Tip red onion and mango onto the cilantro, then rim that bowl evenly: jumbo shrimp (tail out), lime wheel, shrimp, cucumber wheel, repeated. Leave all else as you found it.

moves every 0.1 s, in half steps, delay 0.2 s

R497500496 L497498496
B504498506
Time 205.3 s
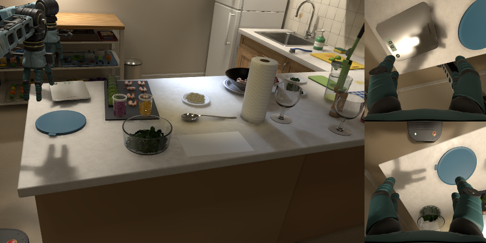C528 R391610488500600500494500600112t519434631i519566631m481566631r481434631e375566414 L367618584500600500506500400112t519566631i519434631m481434631r481566631e298585610

B514495521
R501500498 B527491539
B535488551
L509502500 B536488551
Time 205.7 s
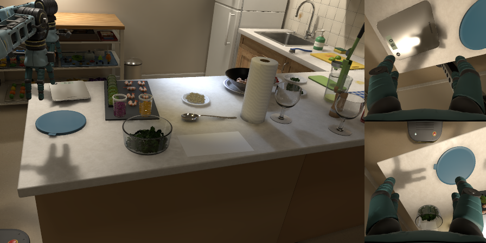C528 R394610492501600500489500599112t519434631i519566631m481566631r481434631e384566417 L365617587500600500511500401112t519566631i519434631m481434631r481566631e297585609

B529490541
B515495522
hold
R482492496
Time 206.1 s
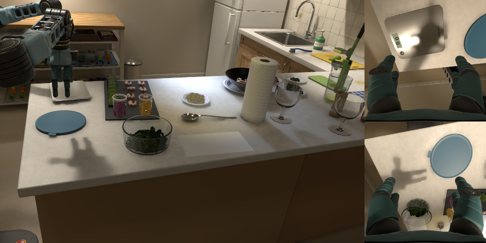C528 R408611502499600500477500597112t519434631i519566631m481566631r481434631e403566426 L367618592499600500522500403112t519566631i519434631m481434631r481566631e293585605

hold
hold
hold
hold
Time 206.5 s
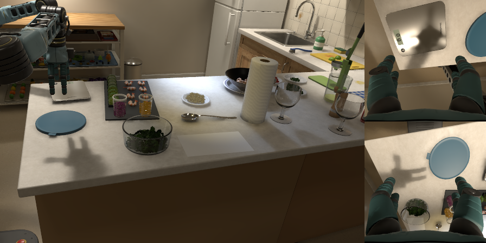C528 R404610501501600500477500597112t519434631i519566631m481566631r481434631e402566425 L364618592500600500522500403112t519566631i519434631m481434631r481566631e293585606

hold
hold
hold
hold
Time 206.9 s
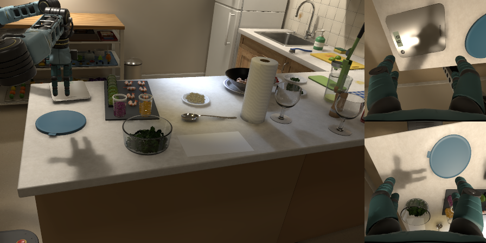C528 R405610501500600500477500597112t519434631i519566631m481566631r481434631e402566425 L365618592500600500522500403112t519566631i519434631m481434631r481566631e293585606

hold
hold
hold
hold
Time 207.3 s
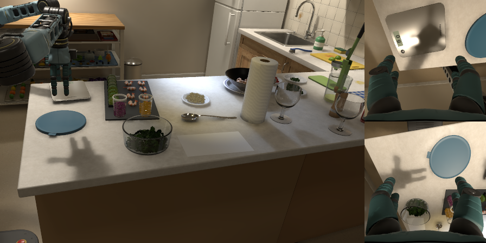C528 R405610501500600500477500597112t519434631i519566631m481566631r481434631e402566425 L365618592500600500522500403112t519566631i519434631m481434631r481566631e293585606

L499500497498504499500
L501504498496508498500
L505506498494512495500e499512497
L506510496492516494500
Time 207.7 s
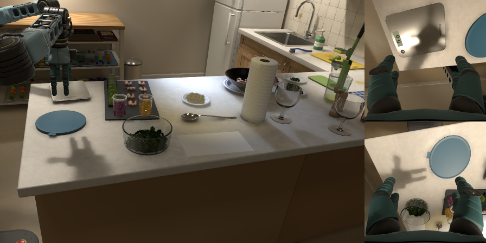C528 R405610501500600500477500597112t519434631i519566631m481566631r481434631e402566425 L365618592500600499520499402112t519566631i519434631m481434631r481566631e293585606

L509510495490520493500e501522498
L512514493488524492500e505526498
L519516489486530488500e505530498
L525518486485536486500e505534498
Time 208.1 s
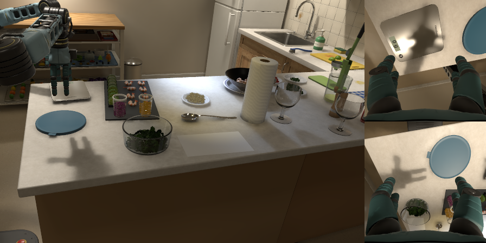C528 R405610501500600500477500597112t519434631i519566631m481566631r481434631e402566425 L367620592503600493510493401112t519566631i519434631m481434631r481566631e293588605

L530520479484540483500e513536497
L538520472483546480500e521540497
L547520463485550477500e530542497
L554518455486556475500e539542497
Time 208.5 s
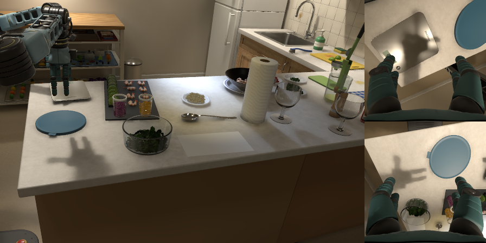C528 R405610501500600500477500597112t519434631i519566631m481566631r481434631e402566425 L372624589509598483487484402112t519566631i519434631m481434631r481566631e295594605

L559516444487562471500e546540496
L565510436488566470500e555534496
L570506427492570467500e564530496
L572498422495574466500e573522496
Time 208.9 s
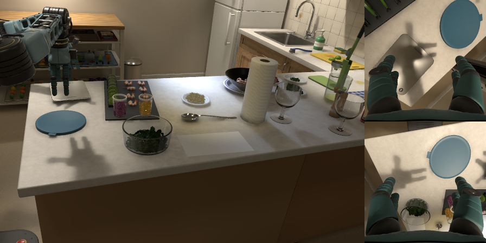C528 R405610501500600500477500597112t519434631i519566631m481566631r481434631e402566425 L382627581515594471452481415112t519566631i519434631m481434631r481566631e302600605

L573492416499576466500e580508497
L572488413503578466500e582498496
L568484413508578466500e583486494
L562482419512576466500e581474493
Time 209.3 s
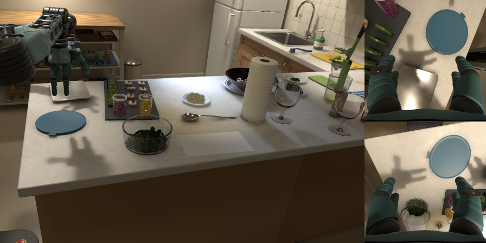C528 R405610501500600500477500597112t519434631i519566631m481566631r481434631e402566425 L395626568518591462418492444112t519566631i519434631m481434631r481566631e315603604

L557480426519574467500e578466492
L551480434522570469500e571454493
L544480444525568472500e564448492
L538482454526562475500e558440491
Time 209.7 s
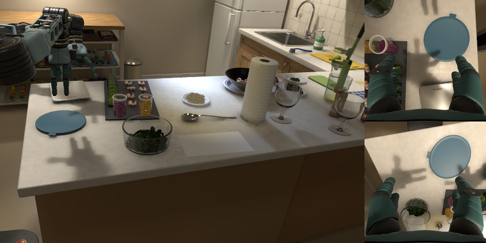C528 R405610501500600500477500597112t519434631i519566631m481566631r481434631e402566426 L405623555518591463402513485112t519566631i519434631m481434631r481566631e328598603

L535482466529556478500e549438491
L529484477530550479500e544440488
L526484488529544483500e534440490
L521484495528538485500e527448491
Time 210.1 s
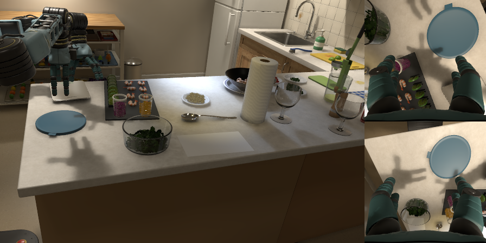C528 R405610501500600500477500597112t519434631i519566631m481566631r481434631e402566426 L412621549518594472406525522112t519566631i519434631m481434631r481566631e337588601

Re500500500 L518486500524532487500e521452490
L514488503521524490500e512458493
L512490504517518493500e510466494
L507490504513514495500e507474495
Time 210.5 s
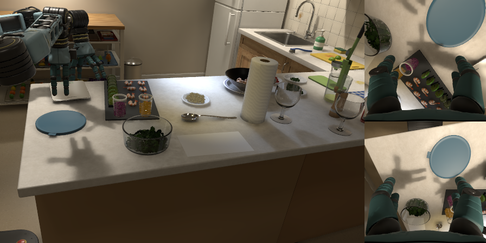C528 R405610501500600500477500597112t519434631i519566631m481566631r481434631e402566426 L415619549521596482414527544112t519566631i519434631m481434631r481566631e340579600

hold
L500496500
hold
hold
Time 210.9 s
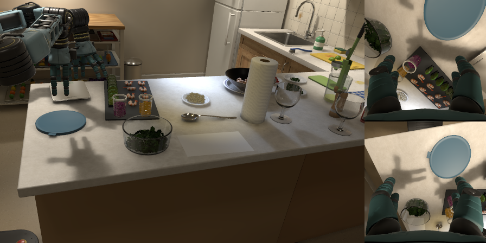C528 R405610501500600500477500597112t519434631i519566631m481566631r481434631e402566426 L417618550522597486418526551112t519566631i519434631m481434631r481566631e341576599

hold
hold
L497498496
hold
L497496496
hold
L497498496
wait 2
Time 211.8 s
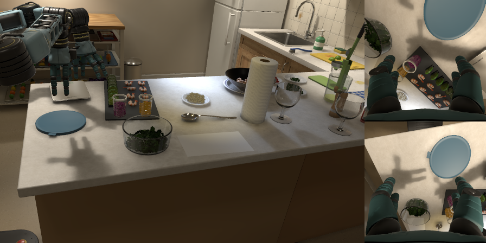C528 R405610501500600500477500597112t519434631i519566631m481566631r481434631e402566426 L416618550522597486418526551112t519566631i519434631m481434631r481566631e341576599

R505496494504504500500t500507500i500493500m500493500r500507500 L504496493499500497500t500493500i500507500m500507500r500493500
R513494491508510502500t500512500i500488500m500488500r500512500 L511494487497500496500t500488500i500512500m500512500r500488500
R521494488511514501500t500511500i500489500m500489500r500511500 L515492483498500495500t500488500i500512500m500512500r500488500
R524494487511514501500t500511499i500489499m500489499r500511499 L516492481496500494500t500489500i500511500m500511500r500489500
R532498485513516502500t500511500i500489500m500489500r500511500 L519494480496500494500t500489500i500511500m500511500r500489500
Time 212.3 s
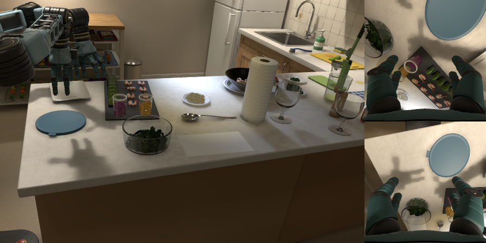C528 R407609501500600503482497598095t519445631i519556632m481556632r481444632e402566423 L418617549523596485418528551095t519555631i519444631m481444631r481556631e342576599

R538500483513516502500t500511500i500489500m500489500r500511500 L520496478496500494500t500489500i500511500m500511500r500489500
R546502480515518501500t500512500i500488500m500488500r500512500 L526498475496500494500t500489500i500511500m500511500r500489500
R551504478515520501500t500512500i500489500m500489500r500511500 L531502469496500494500t500489500i500511500m500511500r500489500
R555506478515520501500t500512500i500489500m500489500r500511500 L537504467495500491500t500489500i500511500m500511500r500489500
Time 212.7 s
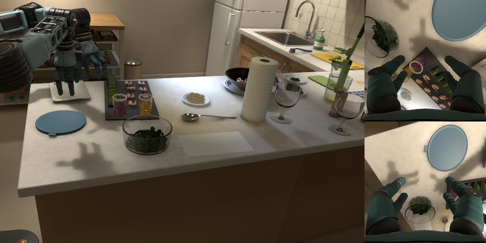C528 R413609499499599510491490599069t519458631i519543631m481543631r481457631e403568418 L422616545527595483419531550069t519542631i519456631m481456631r481544631e345576597

R558508477515520501500t500512500i500488500m500488500r500512500 L537504465495500491500t500488500i500511500m500511500r500489500
R558510477516520499500t500512500i500488500m500488500r500512500 L537504465495500491500t500488500i500512500m500512500r500488500
R556512477516520499500t500511500i500488500m500488500r500512500 L537506465495500491500t500488500i500512500m500512500r500488500
R556514477515520496500t500506500i500489500m500489500r500511500 L537508465495500491500t500494500i500512500m500512500r500488500
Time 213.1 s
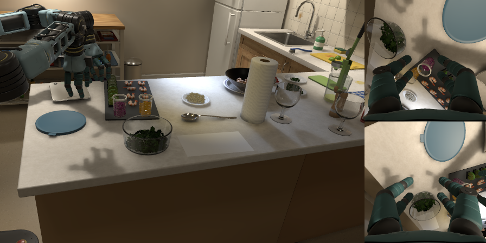C528 R423611495500598519503481598040t519474631i519530632m481530632r481470632e402571412 L428617540530593481421536549042t519527632i519469632m481469632r481531632e349577594

R556514477515518496500t500504500i500494500m500494500r500506500e495510473 L537510465495500491500t500496499i500506499m500506499r500494499
R555516478515518496500t500503499i500496499m500496499r500504499e496512476 L537510465495500493500t500498499e531502473
R558516477514518498500t500509497i500487496m500487496r500513496 L538510463495500493500t500493498i500508497m500508497r500492497
R555518478514518498500t500501500i500498500m500498500r500502500 L537512465495500491500t500500501i500501500m500501500r500499500
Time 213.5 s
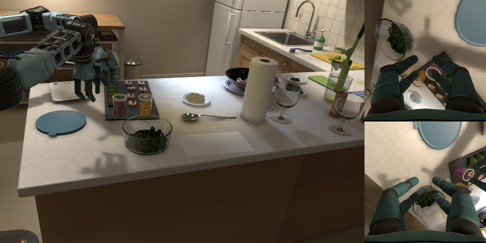C528 R433613492504596528513472595024t519481631i519521631m481521631r481479631e402574407 L435619534534591479422541548025t519520631i519479631m481479631r481521631e354578590

R556520477513518495500t500498501 L537514465495500491500t500495498i500510497m500510497r500490497
R554520480513518495500 L537516467495500491500t500502501i500499501m500499501r500501501
R553522479513520495500 L537516465495500491500
R553524479513520495500t500499500 L537516467495500491500
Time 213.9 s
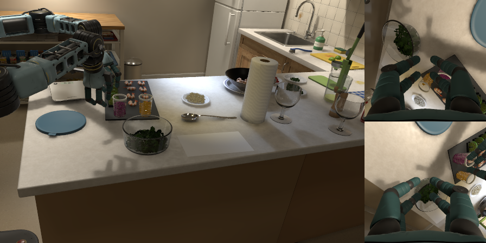C528 R443617489508593535522464591019t519482631i519518631m481518631r481482631e401577403 L442621528538589476424545547015t519516630i519485629m481485629r481515629e359579586

R553526479514518494500i500501500m500501500r500499500 L536518469495500491500
R552528481514518494500 L534520468
R549530482514518494500 L531524469495500493500
R546532483514518494500 L532524471495500493500
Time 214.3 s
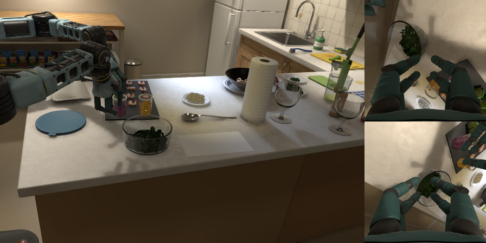C528 R453621485515590541531456585021t519481631i519519631m481519631r481481631e400581401 L449625523542587474426549546021t519519631i519482631m481482631r481518631e363581581

R545534482512518493500 L531526473495500491500
R539536484512518493500 L526526475497500492500
R534536486512516495500 L520524478497500492500
R525534490510514494500e496516494 L513524487496500494500
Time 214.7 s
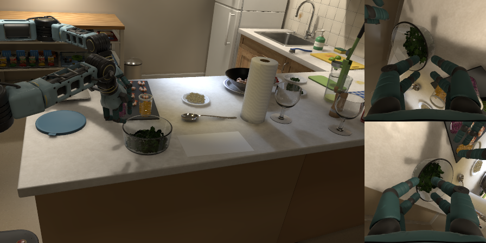C528 R461627483522586546538449577022t519481631i519519631m481519631r481481631e399585399 L455629518545585472428553545021t519519631i519481631m481481631r481518631e366584577

R517532493507512495500e497514496 L510524489
R511530496506510496500e497510496 L508524493497500496500
R508530497506508496500 L506522492498500495500
R504522497504506497500 L504516496
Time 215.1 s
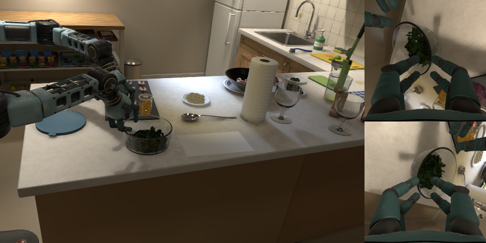C528 R465633481528583548542444572022t519481631i519519631m481519631r481481631e399587397 L457633515547583470430556544021t519519631i519481631m481481631r481518631e367587575

hold
hold
R497498501
hold
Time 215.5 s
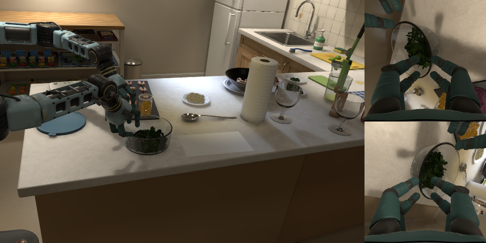C528 R466636481530582549543443570022t519481631i519519631m481519631r481481631e398588397 L458635515549582470431557544021t519519631i519481631m481481631r481518631e368588574

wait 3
R496498500 L496498503
hold
hold
R497498501
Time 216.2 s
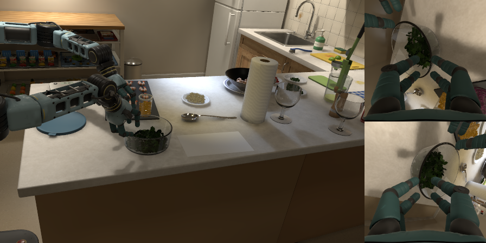C528 R466635481530582549543443570022t519481631i519519631m481519631r481481631e398588397 L458635515549582470431557544021t519519631i519481631m481481631r481518631e367588575

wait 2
R498512504 L500514500e503498495
R500526504 L501528498e504506491
R502538505 L504540497499500502500
R504542506 L504542496
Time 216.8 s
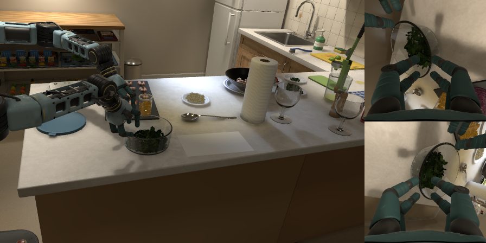C528 R466637481530582549543443570022t519481631i519519631m481519631r481481631e398589397 L459637515549582470431558544021t519519631i519481631m481481631r481518631e368588574

R503542508 L504540496
R501538507 L502540496
R499536506 L501536498
R500530504 L501532498
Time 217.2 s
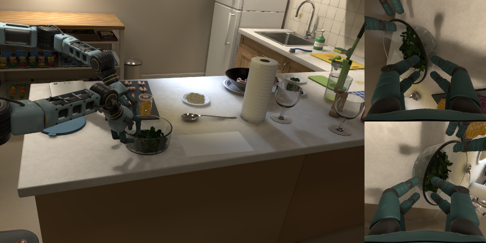C528 R467644483530582549543443570022t519481631i519519631m481519631r481481631e399592399 L460644514548582470430557543021t519519631i519481631m481481631r481518631e368591572

R498520504 L499520497
L498510499
hold
hold
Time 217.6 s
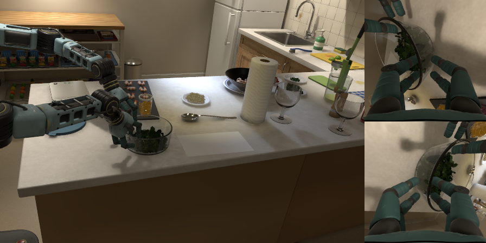C528 R467649483530582549543443570022t519481631i519519631m481519631r481481631e399594400 L460649514548582470430557543021t519519631i519481631m481481631r481518631e369593571

hold
Rt500505500i500495500m500495500r500505500 Lt500495500i500504500m500504500r500496500
hold
Rt500505500i500495500m500495500r500505500 Lt500495500i500504500m500504500r500496500
Rt500505500i500495500m500495500r500505500 Lt500495500i500505500m500504500r500496500
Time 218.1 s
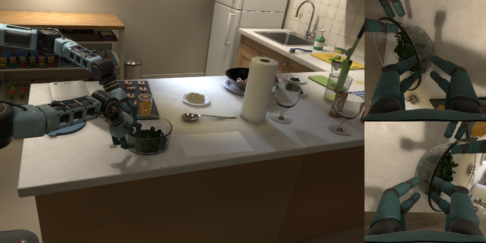C528 R467649483530582549543443570015t519485631i519516631m481516631r481484631e399594400 L460649514548582470430557543015t519515631i519484631m481484631r481516631e369594571

Rt500505500i500497500m500495500r500505500 Lt500495500i500499500m500504500r500496500
Rt500505500i500500499m500494500r500505500 Lt500494500i500499500m500502500r500496500
Rt500505500m500499500r500505500 Lt500494500m500499500r500496500
Rt500505500m500500499r500506500 Lt500495500r500496500
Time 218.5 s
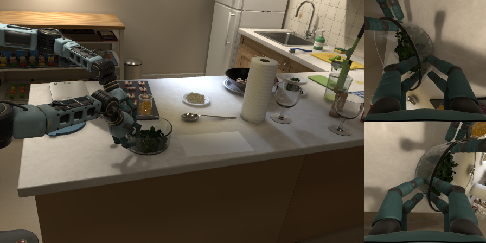C528 R468648483530582549543443570007t519490631i519514632m481512632r481489631e399594400 L460649514548582470430557543009t519509631i519484631m481486631r481512631e369593571

Rt500504498i500491497m500490496r500508497 Lt500499500r500496501
Rt500512493i500476489m500474487r500521488 Lr500496501
Rt500520487i500464478m500463476r500532477 Lt500498499i500502500m500502500r500499500
Rt500521486i500463476m500462473r500535474 L498498499t500488494i500516493m500516493r500486492
Rr500534475 Lt500480489i500529485m500529485r500474483
